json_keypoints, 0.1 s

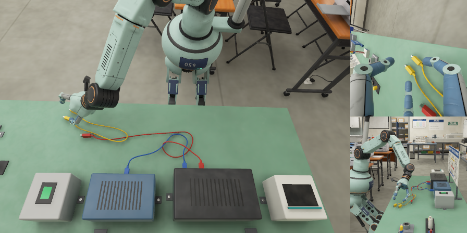R 373 -509 62, -26 -69 -68, 24 64 -73, 70, tips 0 -43 147, 37 21 147, -37 21 147. Base. Camera 806 -148 713, -53 6 -85, 2 100 6
{"arm": {"points": [404.3, -427.0, 143.8, 362.5, -537.9, 95.3, 383.8, -480.8, 29.4], "thumb": [0.0, -43.1, 146.5], "index": [36.8, 21.4, 146.6], "middle": [-37.4, 21.3, 146.8]}, "base": [0.0, 0.0, 0.000]}

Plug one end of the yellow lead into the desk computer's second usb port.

{"arm": {"points": [410.1, -436.7, 139.8, 370.2, -542.8, 85.6, 387.8, -495.5, 31.1], "thumb": [0.0, -31.1, 146.5], "index": [26.8, 15.4, 146.5], "middle": [-26.4, 15.3, 146.8]}, "base": [0.1, 0.1, 0.000]}
